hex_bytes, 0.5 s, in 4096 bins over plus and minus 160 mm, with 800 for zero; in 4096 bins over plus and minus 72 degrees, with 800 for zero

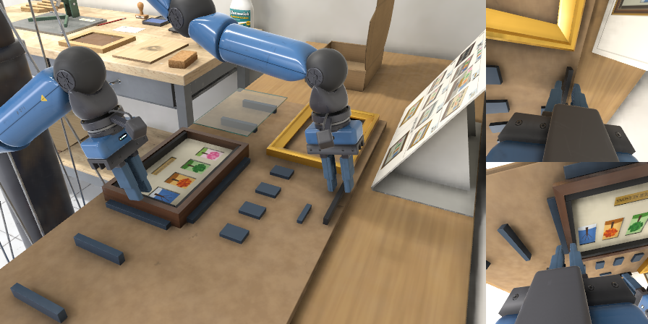R -193 435 581, 27 96 -7, 47 -6 88, 14. L 182 470 639, 20 97 -16, 86 -25 -45, 22. Base. Camera 515, -1 55 84, 100 2 0

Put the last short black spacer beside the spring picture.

800800800800800800D9A8087DF866806804801EF0800800800
